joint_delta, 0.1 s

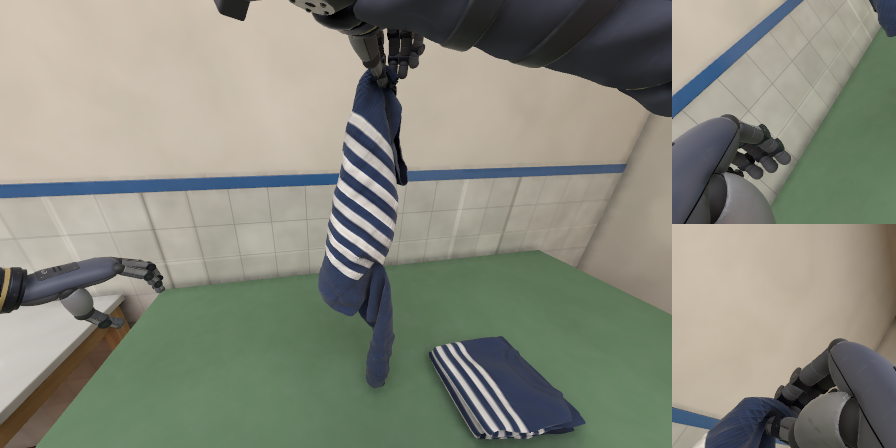R joints 146 18 -92 92 -131 108 -104, 513 -114 629, 71 -40 -58, 51 -29 81, 0, tips 15 40 125, 20 57 127, 3 54 126, -13 47 122, -27 49 109. L joints 70 89 -54 114 114 -46 -19, 500 321 262, 32 -26 -91, -70 58 -42, 60, tips 15 -9 124, 21 -84 126, 4 -85 125, -12 -85 122, -28 -87 109. Torso joints 607. Head -6 23. Camera 142 -10 555, 92 -9 -39, -10 -99 0

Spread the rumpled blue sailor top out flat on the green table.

R507487456515540487559500t504536482i499478490m501489494r500500500l500500500 L505499503509459492552501t500501500i500500500m500499500r500500500
